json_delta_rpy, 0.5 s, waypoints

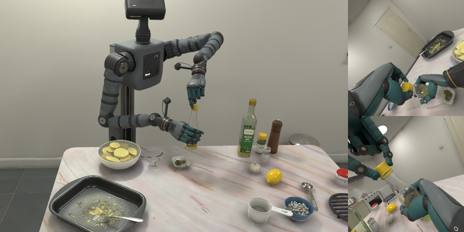R 509 -121 168, 77 59 -26, 64 -70 33, 13, tips 15 30 123, 20 62 125, 5 54 120, -12 64 119, -28 75 108. L 458 -116 282, 28 -21 -94, -34 89 -30, 13, tips 16 -26 124, 15 -63 124, 7 -45 63, -10 -43 56, -22 -42 51. Camera 1194 -1231 889, -54 72 -45, 78 62 6

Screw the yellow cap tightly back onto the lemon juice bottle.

{"right": {"position": {"x": -0.7, "y": -0.1, "z": 0.9}, "rotation": {"roll": -0.4, "pitch": -0.1, "yaw": 0.0}, "grip": 0.00, "thumb": {"thumb_x": 3.7, "thumb_y": 22.9, "thumb_z": -7.0}, "index": {"index_x": 0.0, "index_y": -12.5, "index_z": -3.1}, "middle": {"middle_x": 0.1, "middle_y": -1.4, "middle_z": -0.9}, "ring": {"ring_x": 0.1, "ring_y": -3.1, "ring_z": -1.1}, "little": {"little_x": 0.8, "little_y": -3.3, "little_z": 0.0}}, "left": {"position": {"x": 1.2, "y": 1.7, "z": -1.1}, "rotation": {"roll": 9.6, "pitch": -5.8, "yaw": -31.4}, "grip": 0.00, "thumb": {"thumb_x": 1.6, "thumb_y": -33.0, "thumb_z": -13.0}, "index": {"index_x": 5.8, "index_y": 31.0, "index_z": -14.6}, "middle": {"middle_x": 0.0, "middle_y": 0.7, "middle_z": 0.0}, "ring": {"ring_x": -0.1, "ring_y": -0.3, "ring_z": -0.1}, "little": {"little_x": 0.4, "little_y": 0.0, "little_z": -0.1}}}
